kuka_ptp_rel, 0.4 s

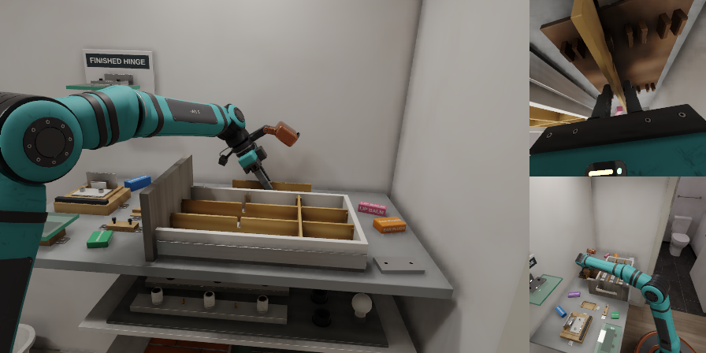R joints 19 18 82 -34 69 78, 808 -373 48, 3 -56 -83, 100 5 0, 22. Base. Camera -139 -471 398, 94 11 -32, 13 -99 3

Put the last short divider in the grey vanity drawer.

PTP_REL {A1 0.41, A2 0.30, A3 0.19, A4 -0.07, A5 -0.64, A6 -0.06}
